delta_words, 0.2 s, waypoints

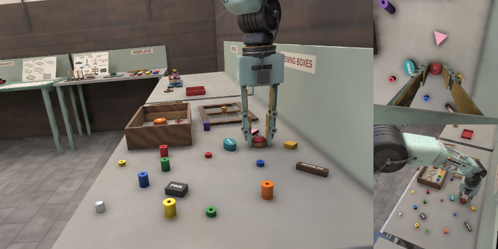R 194 297 733, 0 100 0, 100 0 -7, 44. Base. Camera 328, -3 31 95, 100 9 0

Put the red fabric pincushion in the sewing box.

R up 2 close 9
